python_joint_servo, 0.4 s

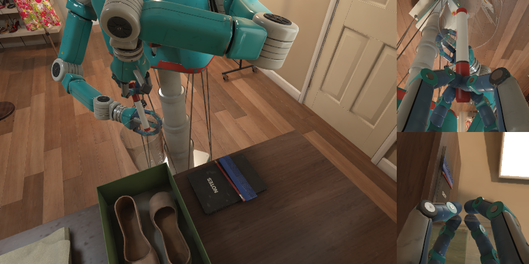R joints 31 21 -63 96 110 -22 -32, 327 117 102, 1 99 -11, 68 8 73, 10, tips 0 -11 122, 12 0 123, 0 12 123, -12 0 123. L joints 81 50 -55 100 -69 95 75, 412 131 309, -19 -26 -95, 97 7 -22, 8, tips 0 4 114, 7 0 116, 0 -18 122, -17 0 122. Torso joints 582. Camera 824 478 663, -65 -28 -71, -36 93 -3
right.servo_j([0.544, 0.374, -1.101, 1.676, 1.927, -0.381, -0.558])
right.gripper.move(0.010)
right.move_thumb(0.000, -0.011, 0.122)
right.move_index(0.012, 0.000, 0.123)
right.move_middle(0.000, 0.012, 0.123)
right.move_ring(-0.012, 0.000, 0.123)
left.servo_j([1.414, 0.878, -0.962, 1.739, -1.206, 1.662, 1.309])
left.gripper.move(0.008)
left.move_thumb(0.000, 0.004, 0.114)
left.move_index(0.007, 0.000, 0.116)
left.move_middle(0.000, -0.018, 0.122)
left.move_ring(-0.017, 0.000, 0.122)
torso.move(0.582)

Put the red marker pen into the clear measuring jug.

right.servo_j([0.544, 0.375, -1.100, 1.678, 1.926, -0.381, -0.561])
right.gripper.move(0.000)
right.move_thumb(0.000, 0.011, 0.107)
right.move_index(-0.020, 0.001, 0.098)
right.move_middle(0.001, -0.022, 0.095)
right.move_ring(0.021, 0.001, 0.097)
left.servo_j([1.299, 0.813, -1.003, 1.711, -1.263, 1.550, 1.261])
left.gripper.move(0.000)
left.move_thumb(0.000, 0.000, 0.111)
left.move_index(-0.011, 0.000, 0.104)
left.move_middle(0.000, 0.013, 0.100)
left.move_ring(0.013, 0.000, 0.100)
